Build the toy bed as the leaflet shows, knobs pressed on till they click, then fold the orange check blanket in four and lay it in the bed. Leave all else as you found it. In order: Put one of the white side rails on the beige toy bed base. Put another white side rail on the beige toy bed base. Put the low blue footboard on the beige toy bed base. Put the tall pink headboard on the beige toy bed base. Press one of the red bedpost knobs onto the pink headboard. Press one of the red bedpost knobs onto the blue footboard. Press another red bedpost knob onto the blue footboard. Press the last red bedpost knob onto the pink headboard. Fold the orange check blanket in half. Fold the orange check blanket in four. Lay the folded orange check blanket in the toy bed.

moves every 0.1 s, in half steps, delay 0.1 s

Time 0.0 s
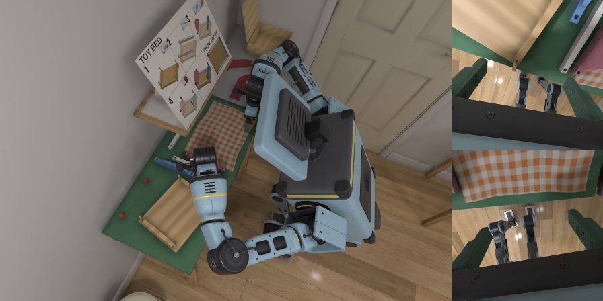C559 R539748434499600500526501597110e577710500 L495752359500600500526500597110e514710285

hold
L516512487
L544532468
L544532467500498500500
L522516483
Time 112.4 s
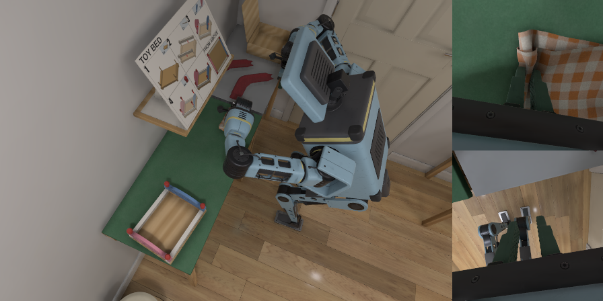C559 R583762503500600500539500592026e631719563 L521791451481598509543500590009e523725370

L504510506500500500495
hold
hold
hold
L503508503
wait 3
L494474489505500498500
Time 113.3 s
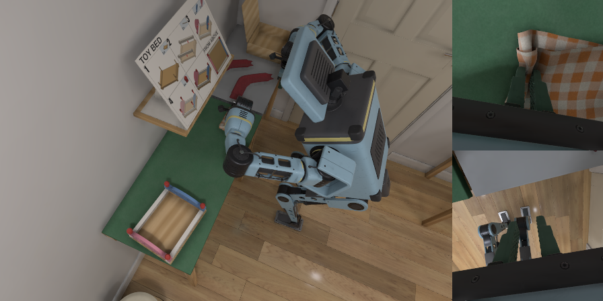C559 R583762503500600500539500592026e631719563 L522791452481598509543501590009e523724371

L486440477510500498500
L481418468512500498500
L482418466510500498500e513466445
L480420465510500498500
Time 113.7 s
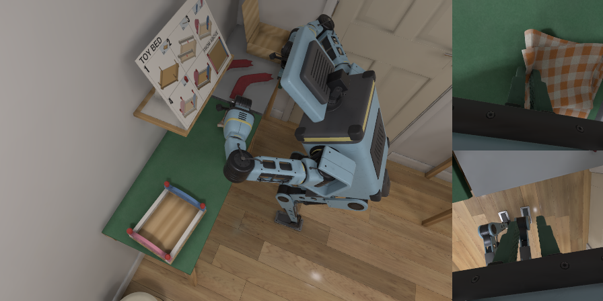C559 R583762503500600500539500592026e631719563 L519778447482597515543494590008e525719359

L479422463510500498500
L475426457510498498500
L473430452510498498500
L471436444508500501500
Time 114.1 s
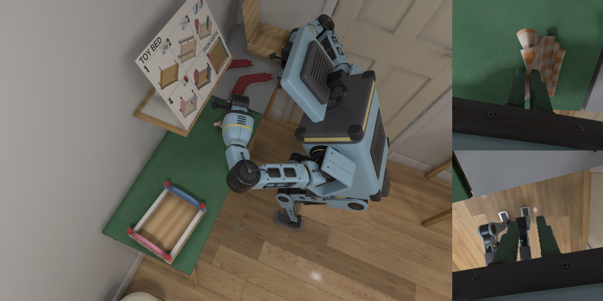C559 R583762503500600500539500592026e631719563 L514763439483596522543487590008e528716350

L467440438506502502500
L464446431500502504500e525488445
L460454425497502507500
L460462420496502509500
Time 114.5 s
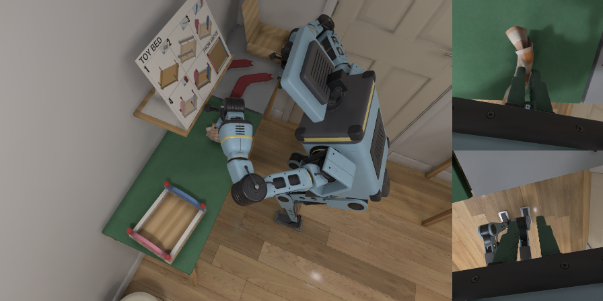C559 R583762503500600500539500592026e631719563 L507750426482595526544484589008e532715337

L458468415497502507500
L457474412497504507500
L457478412497504507500
L457478412497502507500
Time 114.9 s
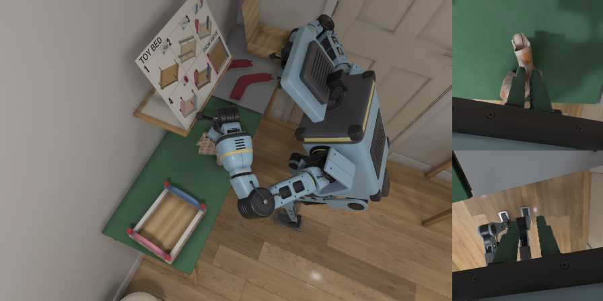C559 R583762503500600500539500592026e631719563 L498743408477594524547489588008e538716326

L457478412497502507500
L456478414496502509500
L458478415496502509500
L459478413497502507500
